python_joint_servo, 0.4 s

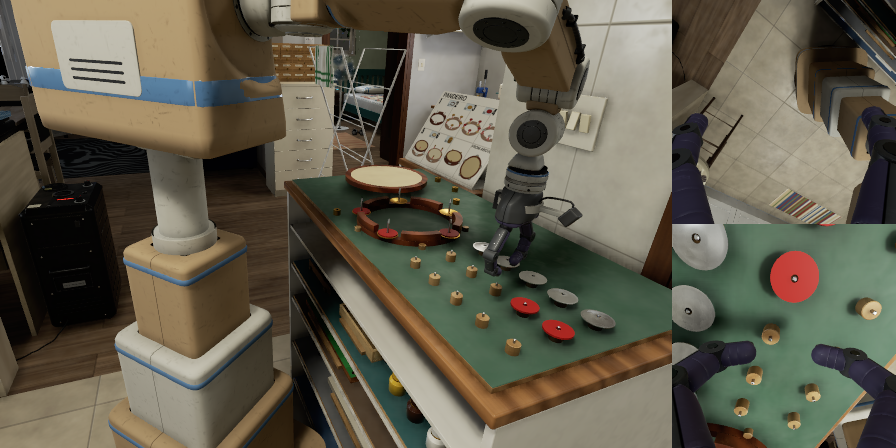R joints 87 107 -114 100 -63 -3 -77, 139 -607 951, 1 1 -100, -93 36 0, 42, tips 0 -29 130, 0 29 131. L joints -10 147 23 125 -53 44 -111, 293 339 1244, 0 0 -100, 0 -100 0, 126, tips 0 75 146, 0 -74 147. Torso joints 642. Base. Camera -533 -633 1290, 81 43 -40, 47 -88 3
right.servo_j([1.519, 1.860, -1.981, 1.748, -1.107, -0.054, -1.338])
right.gripper.move(0.042)
right.move_thumb(0.000, -0.029, 0.130)
right.move_index(0.000, 0.029, 0.131)
left.servo_j([-0.175, 2.559, 0.401, 2.184, -0.917, 0.777, -1.945])
left.gripper.move(0.126)
left.move_thumb(0.000, 0.075, 0.146)
left.move_index(0.000, -0.074, 0.147)
torso.move(0.642)
base.move(0.000, 0.000, 0.000)

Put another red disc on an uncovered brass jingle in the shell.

right.servo_j([1.511, 1.839, -2.113, 1.532, -0.965, 0.040, -1.559])
left.servo_j([-0.177, 2.558, 0.400, 2.184, -0.917, 0.773, -1.946])
